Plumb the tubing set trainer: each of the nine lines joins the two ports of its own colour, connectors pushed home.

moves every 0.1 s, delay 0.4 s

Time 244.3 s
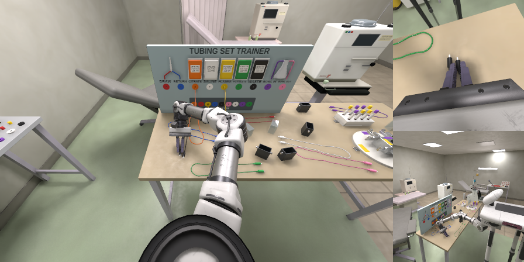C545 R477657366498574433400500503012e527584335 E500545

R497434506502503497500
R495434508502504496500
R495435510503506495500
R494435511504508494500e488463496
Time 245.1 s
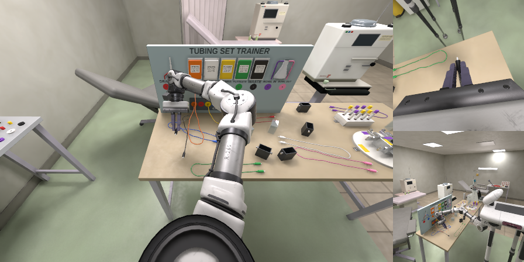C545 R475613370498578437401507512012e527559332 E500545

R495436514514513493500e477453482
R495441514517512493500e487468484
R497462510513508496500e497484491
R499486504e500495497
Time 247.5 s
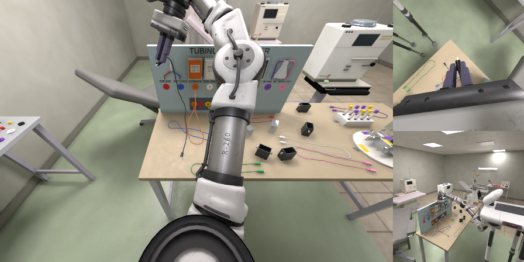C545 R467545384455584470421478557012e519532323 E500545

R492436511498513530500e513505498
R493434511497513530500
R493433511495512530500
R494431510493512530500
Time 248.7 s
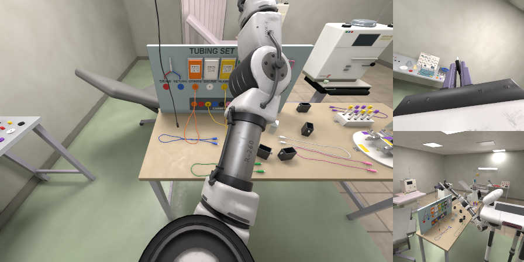C545 R460467393401486507514447584012e528533320 E500545

hold
hold
hold
hold
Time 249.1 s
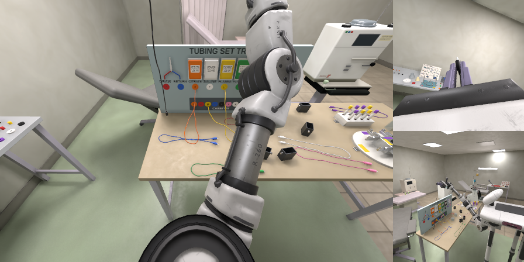C545 R462459386403477504515452587012e533534318 E500545

hold
hold
R499499500
hold
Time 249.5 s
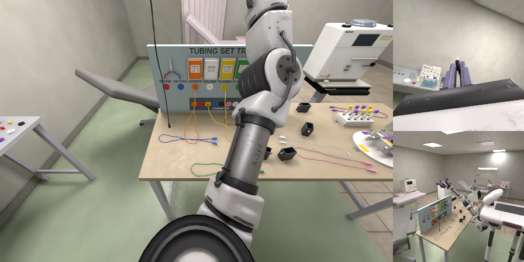C545 R461459386403477504515452587012e533534318 E500545

hold
hold
hold
hold
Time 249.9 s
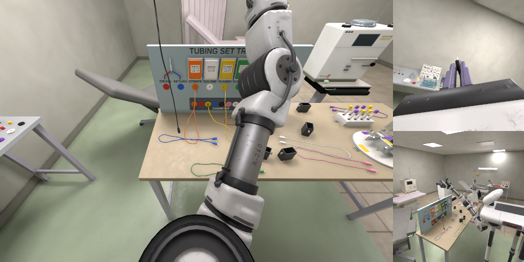C545 R461459386403477504515452587012e533533318 E500545

hold
hold
hold
hold
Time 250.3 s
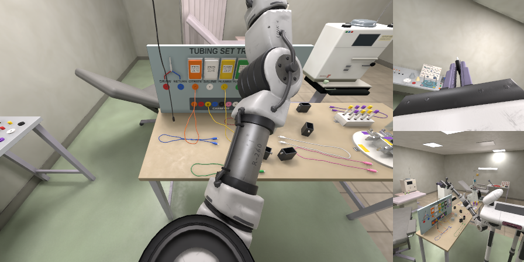C545 R461459386403477504515452587012e533533318 E500545

hold
hold
hold
hold
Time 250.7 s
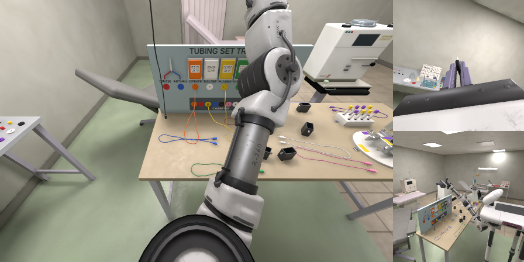C545 R461459386403477504515452587012e533533318 E500545

hold
hold
hold
hold
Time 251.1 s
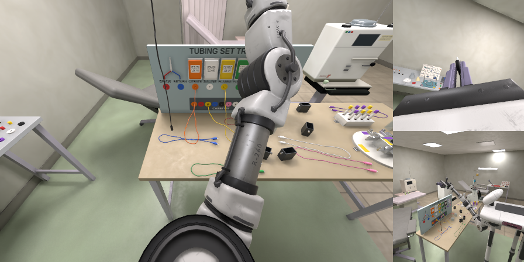C545 R461459386403477504515452587012e533533318 E500545

hold
hold
hold
hold
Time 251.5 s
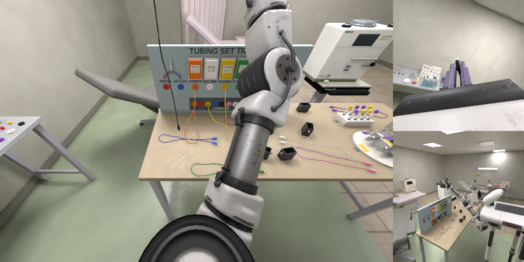C545 R461459386403477504515452587012e533533318 E500545

hold
hold
hold
hold
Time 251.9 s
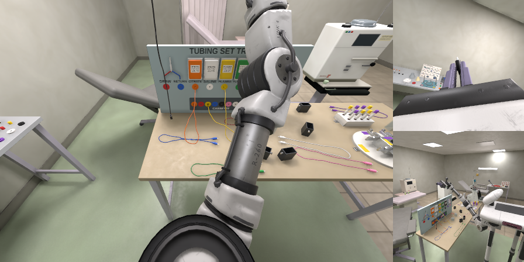C545 R461459386403477504515452587012e533533318 E500545

hold
hold
hold
hold
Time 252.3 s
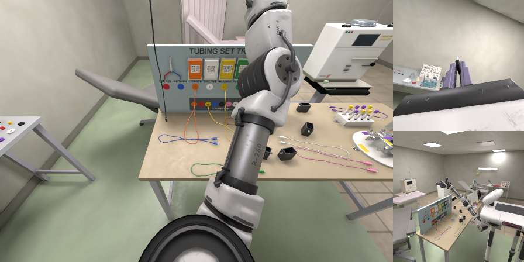C545 R461459386403477504515452587012e533533318 E500545

hold
hold
hold
hold
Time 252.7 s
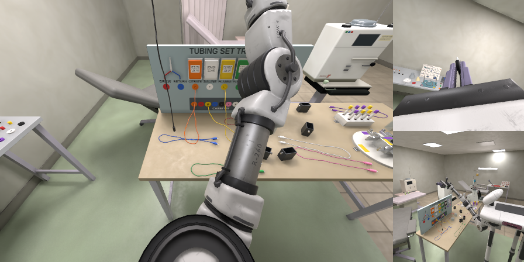C545 R461459386403477504515452587012e533533318 E500545

hold
hold
hold
hold
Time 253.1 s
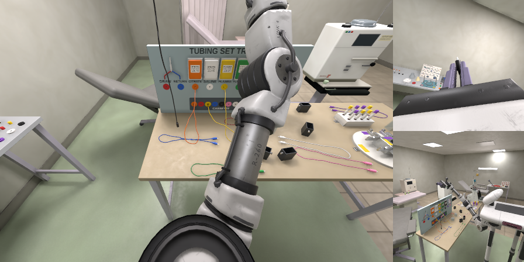C545 R461459386403477504515452587012e533533318 E500545

hold
hold
hold
hold
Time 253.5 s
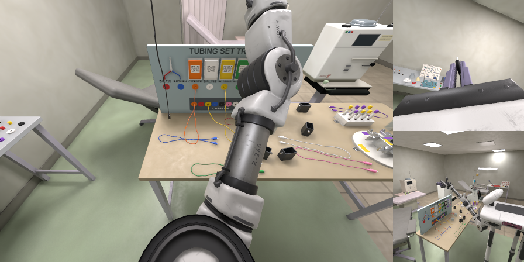C545 R461459386403477504515452587012e533533318 E500545

hold
hold
R503502485
R506505468
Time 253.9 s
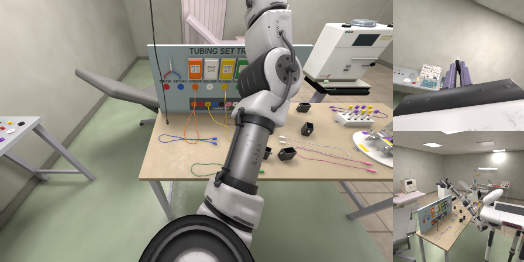C545 R461459386403477504515452587012e533533318 E500545

R511511453499501500500
R513520450496503500500e559519466
R511539466488506500500e559522459
R511557486479509499500e553521456
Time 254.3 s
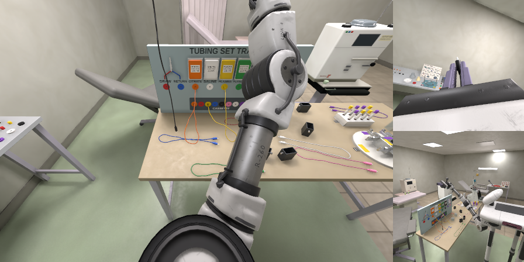C545 R462460380403477505515452586012e540536316 E500545

R518566500475511499500e547517451
R527566504475512498500
R535562504476512497500
R540559504476513497500
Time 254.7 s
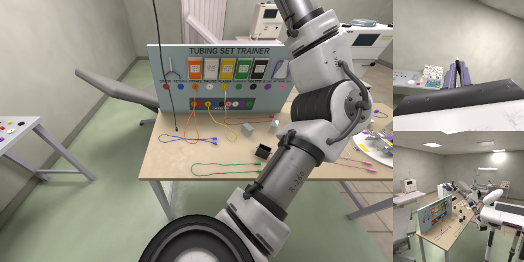C545 R466470366404477513521461590012e558542305 E500545

R544557504477513496500
R545556504478513496500e511489443
R546555503479512495500
R546555502479512494500
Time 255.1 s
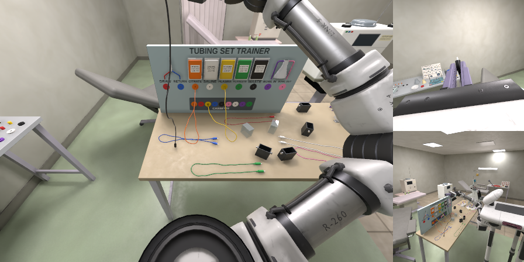C545 R480498367408489538538496592012e577548278 E500545

R547555502479512493500e500492462
R548555502480512493500e501499471
R548556501480512493500e503506478
R547556501480511493500e500501481
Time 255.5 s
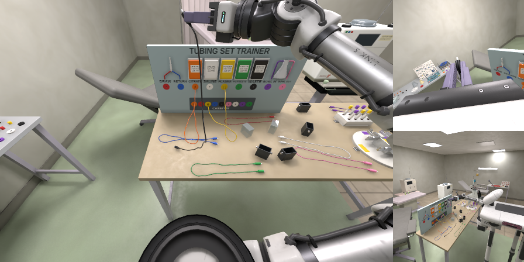C545 R496518367415505552552518584012e580545261 E500545

R546556501480511492500e499499487
R546556501480511491500e500501493
R543558503480510490500e503506502
R539561507481510490500e503507510
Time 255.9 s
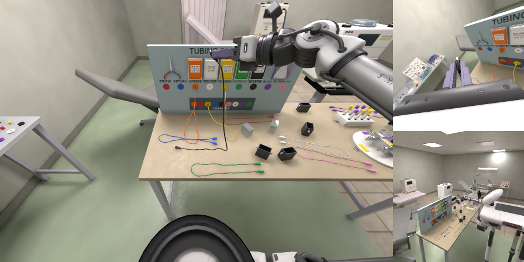C545 R515540368426528561567534566012e581544248 E500545

R531563513484509490500e502504516
R524564517487509490500e502505519
R515564523492509489500e502505523
R507563527497509489500e500503526
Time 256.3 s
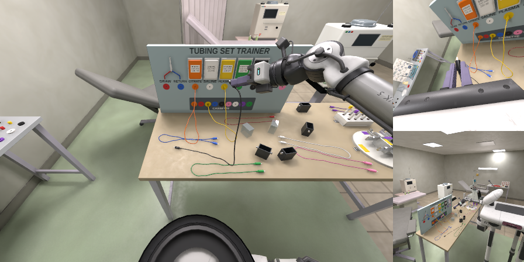C545 R535567369441556558581541543012e582547246 E500545

R500560532500509489500e498503531
R497557536501509489500e497506537
R495554542502509490500e493505546
R496550546502509490500e490505550
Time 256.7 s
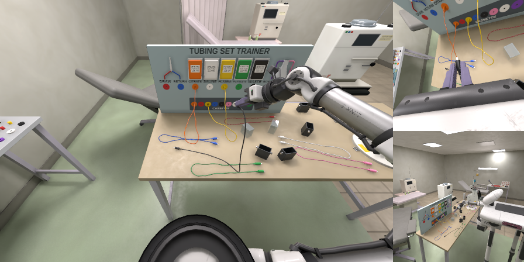C545 R542593378457570556590534527012e583550255 E500545

R497545551503509490500e485506555
R498541554503509490500e480507558
R500536558504509490500e475509560
R501530561504509490500e471513559
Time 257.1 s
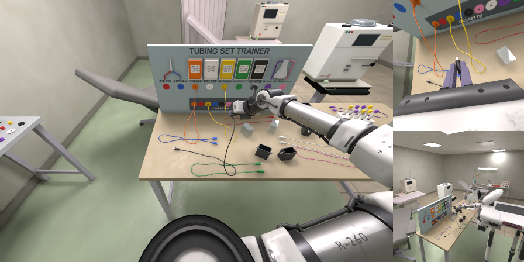C545 R541616393474575561597520516012e581552273 E500545

R501525561503507492500e470521555
R501522559502505494500e470527549
R500517552502503497500e473528540
R499512544e475525533
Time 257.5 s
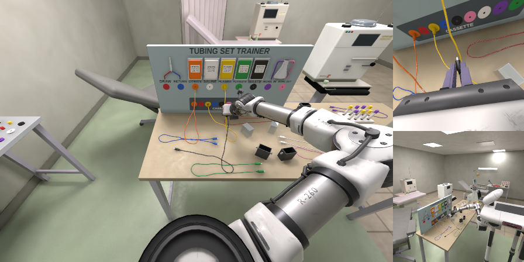C545 R541630413490575565599508506012e575555290 E500545

R499506534
R499502525
R499499514
hold
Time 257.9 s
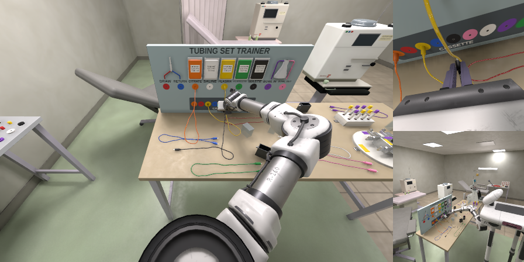C545 R541639436500574567600501500012e561567313 E500545

hold
hold
R500500501
hold
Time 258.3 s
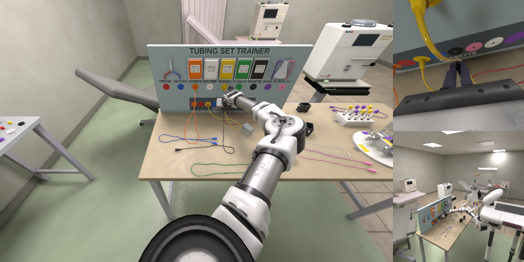C545 R541640443500574567600500500012e557571317 E500545

hold
hold
R497500496
R494500492
R490500488
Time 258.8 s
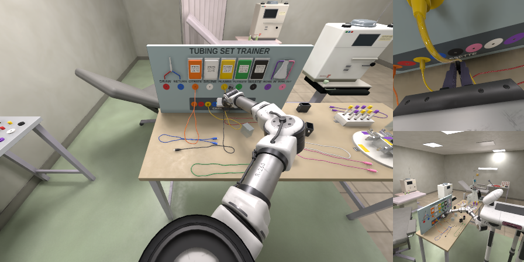C545 R541640443500574567600501500012e556572318 E500545

R487500487
R483501488
R482501493
R487501503
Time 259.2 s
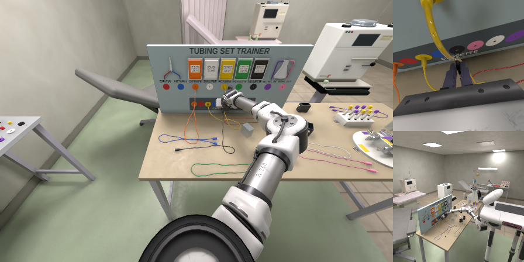C545 R539640441500574568600501500012e557570317 E500545

R496500512
R507500515
R515500512
R518499507
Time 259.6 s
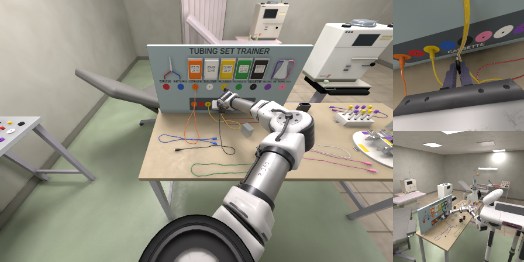C545 R533640438500574568600501500012e557567316 E500545

R516499504
R513500502
R509500502
R505500501
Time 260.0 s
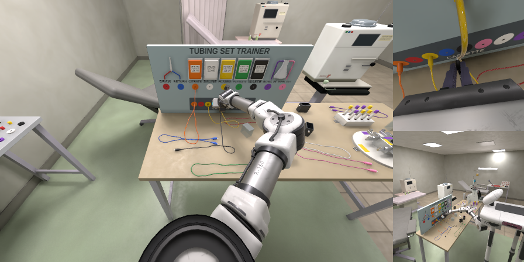C545 R536640442500574567600501500012e555570318 E500545

hold
hold
hold
hold
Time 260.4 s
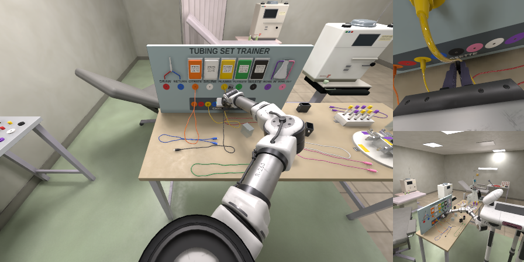C545 R541640443500574568600501500012e556572318 E500545

R500500490
R500500479
R501499468
R500498463
R499495459
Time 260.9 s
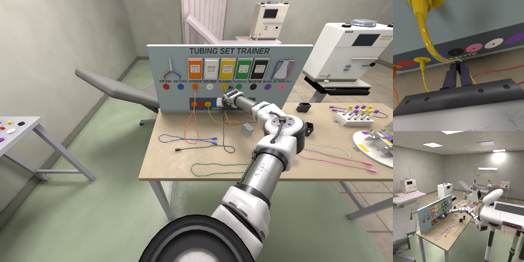C545 R541640443500574568600501500012e556572318 E500545

R498493459
R498492458
R498492459e513477472
R493491461e513484473
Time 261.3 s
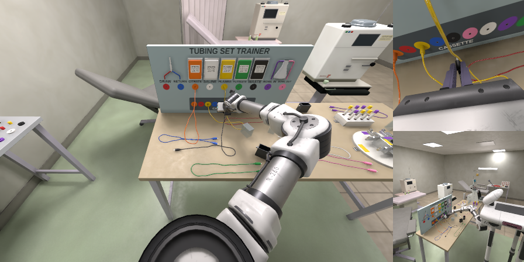C545 R541639428500573568600501500012e565563307 E500545

R486492466499500499500e514498476
R476494481e508507491
R470497499e497507509
R477501520e488507523
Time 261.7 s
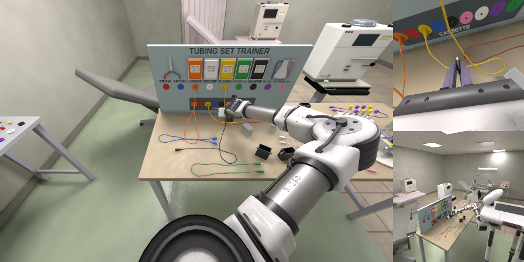C545 R539635412499573568600501500012e571555295 E500545

R490506533e485510527
R501508540e484514528
R504508541501500501500e484515526
R507508541
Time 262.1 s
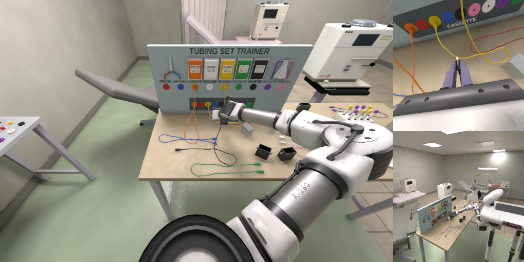C545 R530633408500574567600500500012e573557294 E500545

R508507540
R511506538
R514505534
R517504526
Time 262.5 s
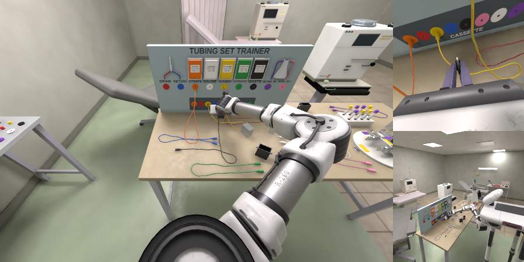C545 R531637426499574568600501500012e565563308 E500545

R519502518
R517500512
R512499509
R506500505
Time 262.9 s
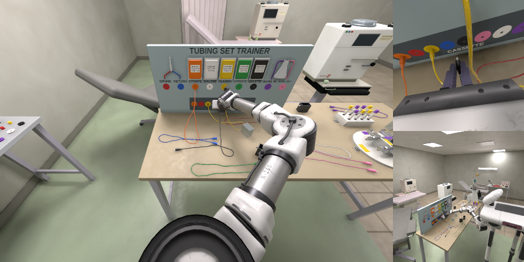C545 R535639438500574567600501500012e560569314 E500545

R502500502
hold
hold
hold
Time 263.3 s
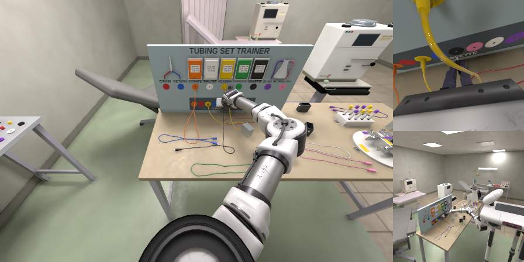C545 R541640443500574568600500500012e557574317 E500545

R500500504
R499500508
R499500509
R499500507
R500500505
R500500505
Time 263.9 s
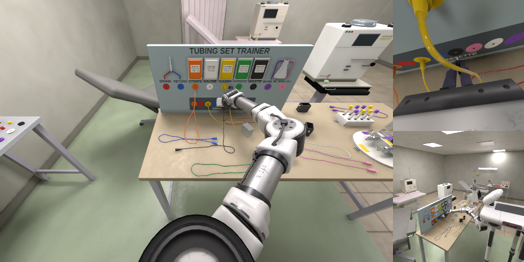C545 R541640444500574568600501500012e556574318 E500545

R500500506
R500500507
R500501508
R500501509
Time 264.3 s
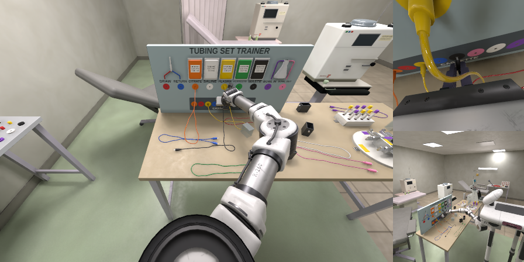C545 R541640447500574568600500500012e554576320 E500545

R500501509
hold
hold
R500501510
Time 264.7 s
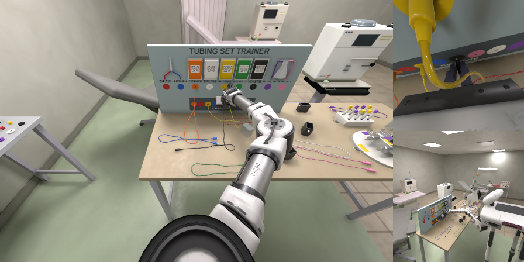C545 R541640448500575566600500500012e553577321 E500545

R500502512
R500501513
R500501515
R500501515
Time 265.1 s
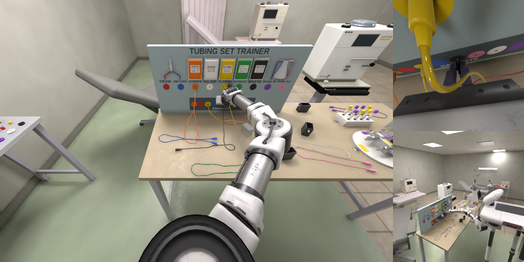C545 R541640448500575566600500500012e552577322 E500545

R500501514
hold
hold
R501500509
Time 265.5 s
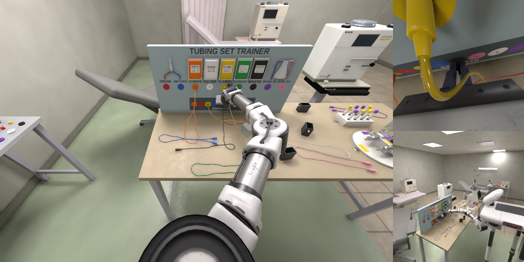C545 R541640450500576565600501500012e550578323 E500545

R501499504
R501499501
R500499499
hold
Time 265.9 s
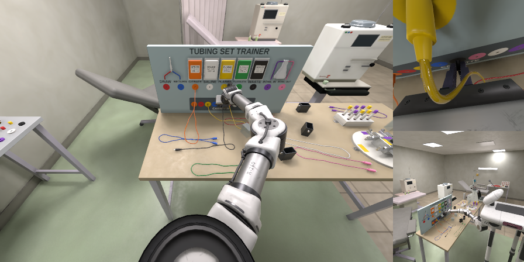C545 R541640450500576565600501500012e550578323 E500545

hold
hold
R500499501
R500499503
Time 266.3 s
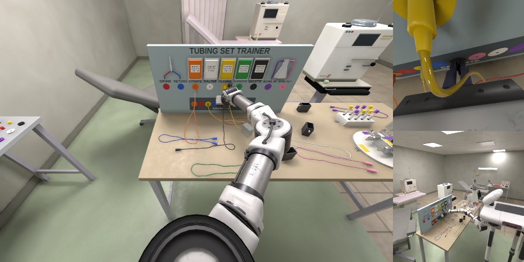C545 R541640449500574567600500500012e552577321 E500545

R500500505
R501500507
R501500509
R501501511
R501501513
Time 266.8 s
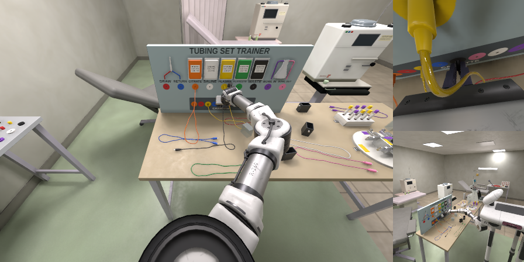C545 R541640449500574567600500500012e552577322 E500545

R501501515
hold
hold
hold
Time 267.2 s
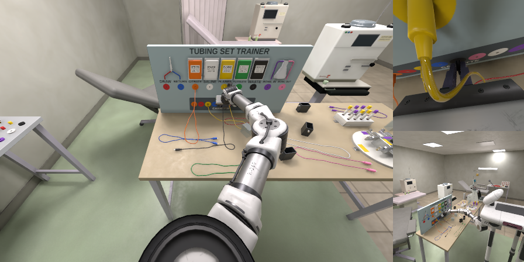C545 R541640450500576565600501500012e550578324 E500545

R500500508
R500500503
R500499501
R500499500
R500499500
